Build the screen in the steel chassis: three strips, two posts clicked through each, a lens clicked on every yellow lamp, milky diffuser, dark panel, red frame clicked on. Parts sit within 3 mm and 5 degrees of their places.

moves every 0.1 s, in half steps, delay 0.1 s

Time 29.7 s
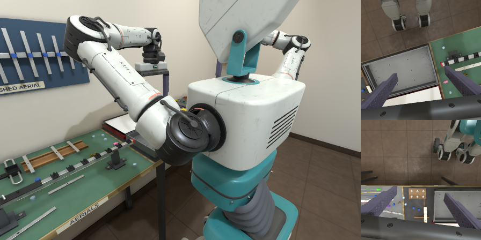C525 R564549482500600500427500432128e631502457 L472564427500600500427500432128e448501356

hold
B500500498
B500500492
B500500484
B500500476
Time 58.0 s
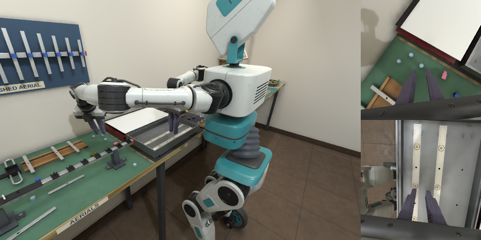C525 R494615457500600500431500573026e532544522 L401611440499593538600500502025e456537364

R488490569500536500500
R488492569502536499500
R488492571502536499500
R488492571500536500500
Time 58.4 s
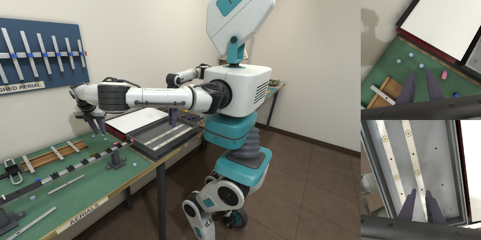C525 R491612474500600500457500590026e539543534 L401611440499593538600500502025e456537364

R488494569500536500500
R488494569500536500500
R488494569500536500500
R490494570500536500500
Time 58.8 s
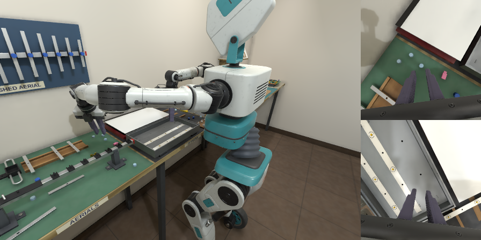C525 R489611490500600500483500599026e546542541 L401611440499593538600500502025e456537364

R490494570502536499500
R488492569502536499500
R488494569500536500500
R488494571500536500500
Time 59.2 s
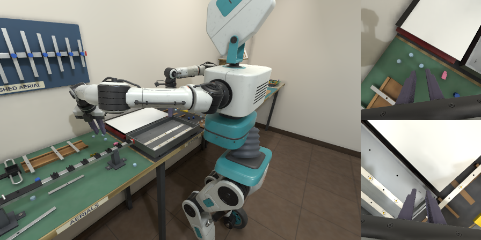C525 R486609505500600500511500599026e551542546 L401611440499593538600500502025e456537364

R488496571500536500500
R488496569502536499500
R488498571502536499500
R488500571500536500500
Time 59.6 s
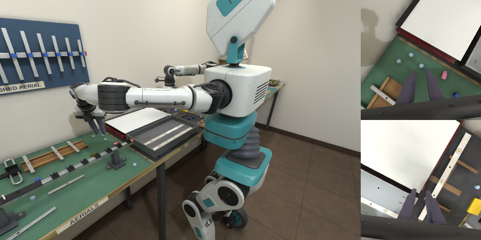C525 R484608518500600500535500594026e553541548 L401611440499593537600500502025e456537364

R488508564501534502500
R491520551501528502500
R494524533502518499500
R498514515502508499500
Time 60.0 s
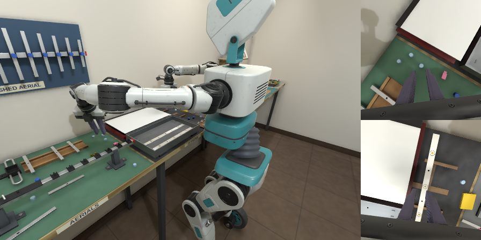C525 R482611533500600500559500581026e555543550 L401611440499593537600500502025e456537364

hold
hold
hold
R503526501
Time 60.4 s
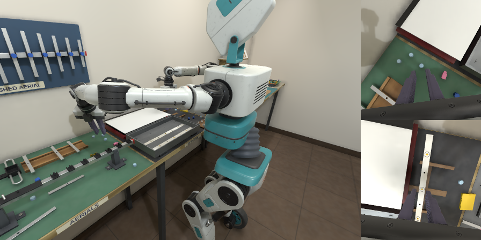C525 R482612534500600500560500580026e555543550 L401611440499593537600500502025e456537364

R506550505500498500500
R506554505
R503542501
R502522499
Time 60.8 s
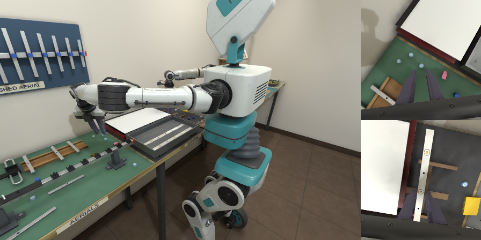C525 R483620535500600500559500580026e556547550 L401611440499593537600500502025e456537364

R500506500
hold
R500500500500500500474
hold
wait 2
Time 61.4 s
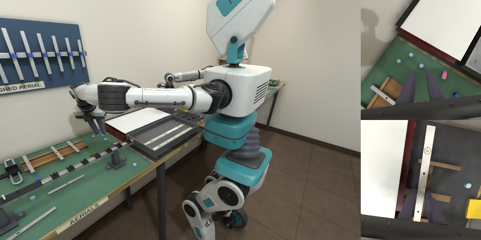C525 R483623535500600500559500580020e556549550 L401611440499593537600500502025e456537364

hold
hold
R500496500500498500500
R499472498500492500500
R498448492500484500500
